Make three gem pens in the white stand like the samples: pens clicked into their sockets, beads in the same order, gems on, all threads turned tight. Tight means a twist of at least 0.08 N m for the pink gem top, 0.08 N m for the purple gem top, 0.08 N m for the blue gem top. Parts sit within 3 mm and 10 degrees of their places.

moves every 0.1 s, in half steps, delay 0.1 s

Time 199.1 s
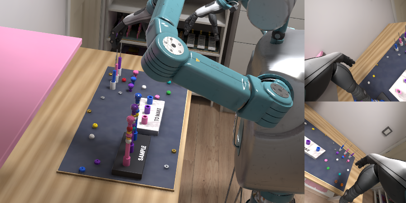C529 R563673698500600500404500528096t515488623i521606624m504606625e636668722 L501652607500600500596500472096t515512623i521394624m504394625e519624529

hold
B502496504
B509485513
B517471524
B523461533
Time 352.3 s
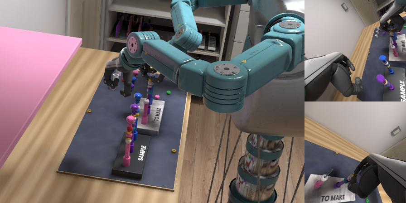C529 R517695635497600502421496561005t518532606i518560608m507545565e543636691 L491674572500600500567500426014t518473607i517432608m506456574e551623497

R500496500500500500500t500497500i500502500 L499502503500498500500
R501478502500496500500t499494501i499507499m500500501e495474504 L492516523500494500500
R502462510500492500500t499494500i499508499m500499505e494460518 L482534546500490500500
R507468538500482500500t499496500m500499507 L474550567501484502500
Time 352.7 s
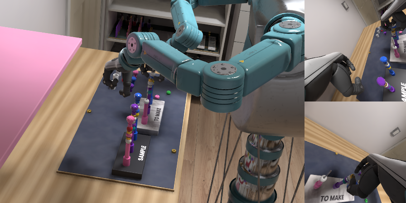C529 R517691636497600502420496560012t517527607i518564608m507545565e542634691 L490676576500600500570500428014t518473607i517432608m506456574e550624498

R516484569500470500500m500499507 L468560580501482502500
R520498585500466500500 L465564588501480502500
R522508586500466500500m500500503e552478611 L466566590501480502500
R519526577502464499500e557486597 L465566588501480502500
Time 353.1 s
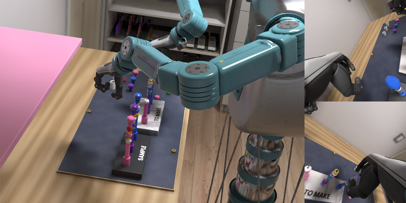C529 R521689650496600501409496542016t517525606i517569607m507544573e547628707 L483689593500600501579501438014t518473607i517432608m506456574e539631511

R517542567500464500500e562496587 L464564586501478502500
R513558557499466498500 L465566588502478504500
R512568549499466498500 L463566589500480504500
R510578541500464500500 L465564588499480503500e486538614
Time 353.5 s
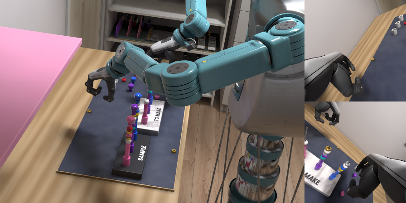C529 R524699663496600501402496517017t517525606i517569607m507544574e559626726 L476703611499600501587502451014t518473607i517432608m506456574e531641531

R509586537500464500500 L465564588501478502500e496532621
R508588536500466500500 L464568586502478504500
R508586531500468500500 L466570581502480504500
R507572521498476501500 L476564557501484502500
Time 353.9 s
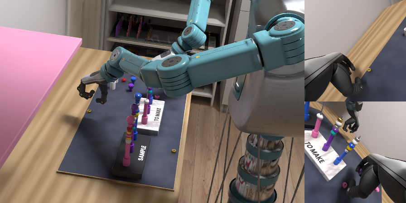C529 R526716671496600500400496492017t517525606i517569607m507544574e569631734 L469717629498600501593503464014t518473607i517432608m506456574e530648557

R504552509498486501500 L487554531501490502500
R501528502 L494532511
hold
R499500498500500500500
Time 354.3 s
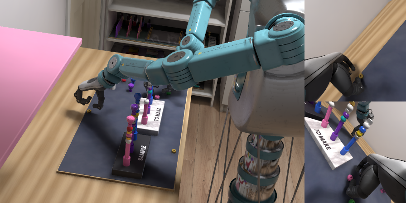C529 R527726673496600499402496482017t517525606i517569607m507544574e573636735 L466726636497600501595503470014t518473607i517432608m506456574e535653575

R500498500 L499502498
hold
hold
L503514501
L503530501
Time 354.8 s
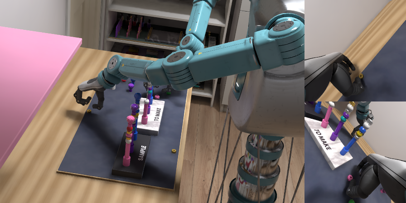C529 R527726673496600499402496482017t517525606i517569607m507544574e573636735 L466726636497600501595504470014t518473607i517432608m506456574e535653575

L503536501
L500528500
L500518500
hold
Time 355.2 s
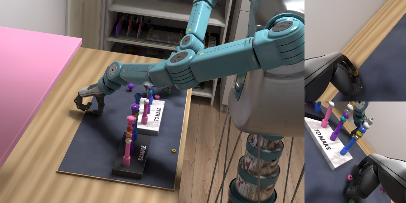C529 R527726673496600499402496482017t517525606i517569607m507544574e573636735 L466732636497600501595504470014t518474606i517432608m506456574e539655581

hold
L499506498t500500501
hold
hold
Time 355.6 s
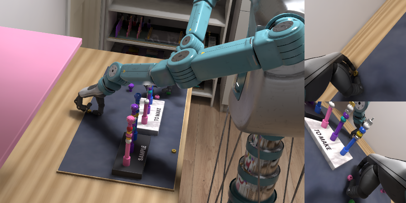C529 R527726673496600499402496482017t517525606i517569607m507544574e573636734 L467732636497600501595503470014t517473606i517432608m506456574e539654582

Lt501496501i501505500
hold
Li500501500
Lt500496500
Li499499499
